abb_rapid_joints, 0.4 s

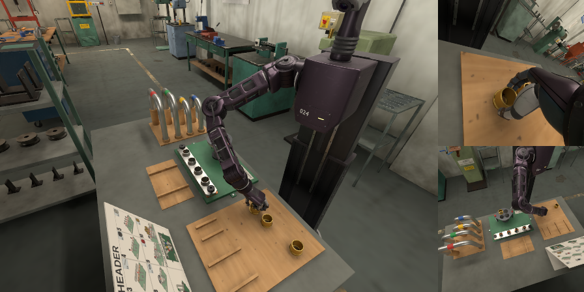R joints 63 32 -115 94 105 -38 -79, 319 -36 34, -1 -1 -100, -55 84 0, 44, tips 13 11 104, 20 67 105, 5 68 105, -8 34 55, -18 33 50. Torso joints 762. Base. Camera 785 266 741, -53 -60 -60, -76 65 1
MoveAbsJ [63.5,32.1,-114.6,94.0,105.1,-38.5,-78.6], vmax, fine, tool0;
g_MoveTo 44.0;
Set_thumb [12.8,10.5,104.5];
Set_index [20.2,66.6,105.2];
Set_middle [4.9,67.7,105.2];
Set_ring [-8.0,33.9,55.0];
Set_little [-17.9,32.8,50.2];
Set_torso [761.9];
Set_base [0.0,0.0,0.0];

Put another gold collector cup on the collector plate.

MoveAbsJ [63.0,31.9,-114.5,93.4,105.0,-38.4,-79.0], vmax, fine, tool0;
g_MoveTo 30.9;
Set_thumb [12.9,19.8,104.1];
Set_index [20.0,59.9,105.3];
Set_middle [4.8,61.1,105.2];
Set_ring [-8.0,34.0,54.3];
Set_little [-17.9,32.8,48.7];
